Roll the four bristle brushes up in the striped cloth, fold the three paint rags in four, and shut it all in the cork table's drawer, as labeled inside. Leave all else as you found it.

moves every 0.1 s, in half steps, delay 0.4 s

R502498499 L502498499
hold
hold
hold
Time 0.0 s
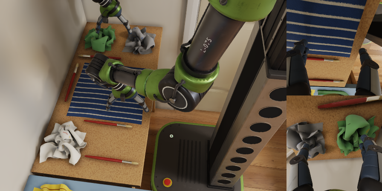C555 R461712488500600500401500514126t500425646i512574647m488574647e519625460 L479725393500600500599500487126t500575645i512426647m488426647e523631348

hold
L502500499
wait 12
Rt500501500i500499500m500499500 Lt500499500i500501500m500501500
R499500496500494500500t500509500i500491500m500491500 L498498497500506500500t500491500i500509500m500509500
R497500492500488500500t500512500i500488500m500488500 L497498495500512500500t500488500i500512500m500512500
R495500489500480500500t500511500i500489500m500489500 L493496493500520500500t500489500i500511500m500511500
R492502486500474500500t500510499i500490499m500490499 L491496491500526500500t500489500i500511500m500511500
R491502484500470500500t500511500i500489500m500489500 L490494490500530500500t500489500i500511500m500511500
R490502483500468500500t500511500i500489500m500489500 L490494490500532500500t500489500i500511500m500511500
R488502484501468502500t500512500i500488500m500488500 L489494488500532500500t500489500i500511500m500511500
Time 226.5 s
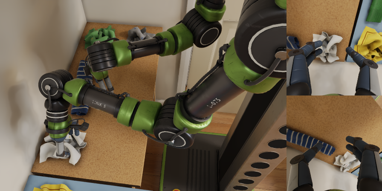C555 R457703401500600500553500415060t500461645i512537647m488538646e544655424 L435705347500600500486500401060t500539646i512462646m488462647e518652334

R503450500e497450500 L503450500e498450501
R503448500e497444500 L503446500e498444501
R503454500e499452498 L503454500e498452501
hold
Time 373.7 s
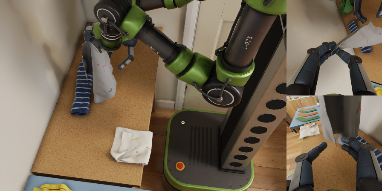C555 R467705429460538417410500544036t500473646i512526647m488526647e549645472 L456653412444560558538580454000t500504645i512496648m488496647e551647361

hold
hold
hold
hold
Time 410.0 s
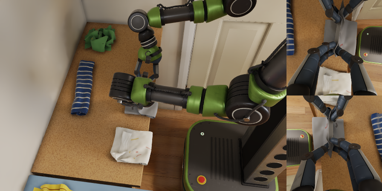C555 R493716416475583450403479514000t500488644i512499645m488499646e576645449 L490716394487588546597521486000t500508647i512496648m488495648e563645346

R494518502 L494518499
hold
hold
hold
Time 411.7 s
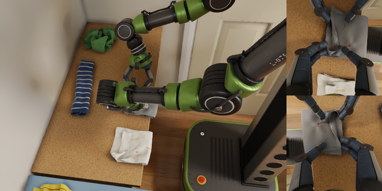C555 R487725417481584449402486514038t500472645i512526646m488527647e559639449 L484725396494589545598513486039t500529645i512473646m488473646e546640351

R472494502504500519500 L472494505504500519500
R473492504503500518500 L472490505502500520500
R472486505501500519500 L473486504502500520500
R476474507502500520500 L476476500501500519500
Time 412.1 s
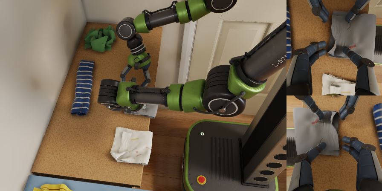C555 R483725417472582451404476514040t500471645i512528646m488528647e561640449 L480725396485587547596524486041t500530646i512472646m488472647e549641350

R480464509504500519500 L480464497503500518500
R487450509504500519500 L485450493503500518500
R494440509503500518500 L491440491503500518500
R501434509502500516500 L499436491503500518500
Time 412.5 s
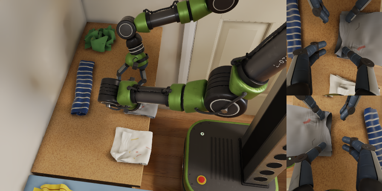C555 R478724418465580452406467513040t500471645i512528646m488528647e562641449 L475724397477585548593533487040t500529646i512472646m488472647e550641350

R506434508500500514500 L503434490503500515500
R509440509501500512500 L506440491502500513500
R510452507501500509500 L507450490
R508468504 L504468492
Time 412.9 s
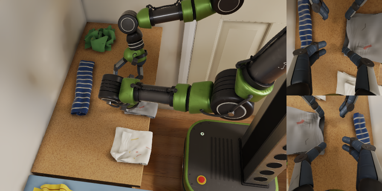C555 R475717419457577453410457513040t500471645i512528646m488528647e567642449 L472717396469582549590542487040t500529646i512472646m488472647e554643348

L504484495
hold
R503498500
hold
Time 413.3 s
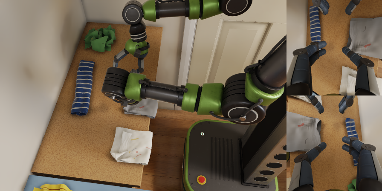C555 R476707421452574454414451512040t500471645i512528646m488528647e573644450 L472707395463578550586549487040t500529646i512472646m488472647e560645346

hold
hold
hold
L503498500
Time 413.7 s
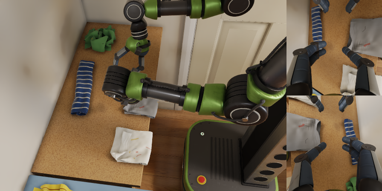C555 R476705421451574454414450512040t500471645i512528646m488528647e575645450 L472705394462578550586549487040t500529646i512472646m488472647e561645346

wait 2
B501500500
B507498500
L502498499 B519494500
B532489500
L493504505500500500500 B542487500
B546486500
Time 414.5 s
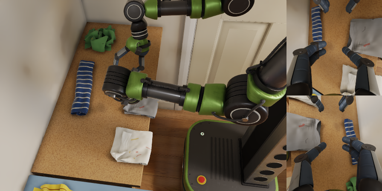C555 R476705421451574454414450512040t500471645i512528646m488528647e575645450 L472705394462578550586549487040t500529646i512472646m488472647e561645346

B545486500
B538487500
B527491500
B514496500
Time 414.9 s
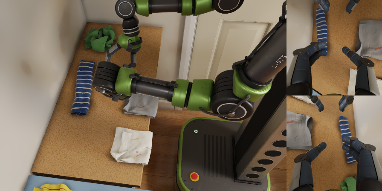C555 R466705426451574454414450512040t500471645i512528646m488528647e563645455 L462705399462578550586550488040t500529646i512472646m488472647e550645351

L511492495
hold
hold
hold
